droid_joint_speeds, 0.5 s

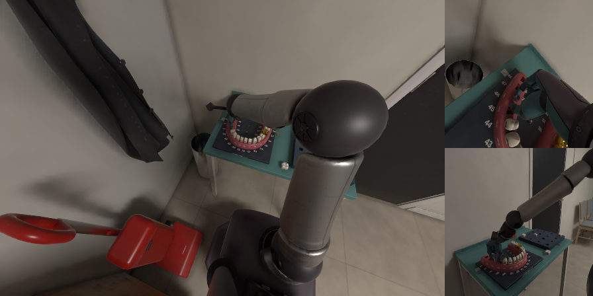R joints -33 26 6 99 -38 26 53, 516 312 861, -2 -1 -100, 97 25 -2, 11, tips 15 28 125, 15 66 125, 7 43 73, -10 40 66, -21 39 59. Torso joints 543. Base. Camera 8 179 1416, 52 19 -83, 34 -94 0

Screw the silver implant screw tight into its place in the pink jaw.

[1.29, 0.53, 1.49, -0.20, 0.36, 0.24, -2.08, 0.88, 0.000, 0.000, 0.000, 0.000, -0.002, 0.000, 0.000, 0.001, 0.002, 0.000, 0.000, 0.000, 0.000, 0.000, 0.000, 0.000, 0.000, 0.000, 0.000]
